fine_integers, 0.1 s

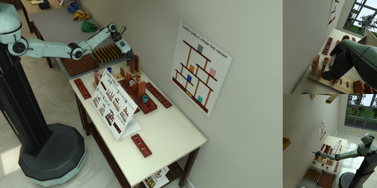R 557 594 979, 23 26 -94, 75 -67 0, 51, tips 20 8 149, 20 104 150, 8 52 89, -14 49 79. Base. Camera 1058 -843 2111, -18 67 -72, 95 30 4
55673,59402,97865,-27026,-12095,-4762,5078,1956,827,14852,1975,10417,15010,792,5214,8911,-1358,4859,7928,0,0,0

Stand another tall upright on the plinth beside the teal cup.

56218,59911,95542,-27030,-12095,-4758,3738,1956,1927,14852,1975,9517,15010,793,5246,8877,-1359,4853,7893,1,-1,-4
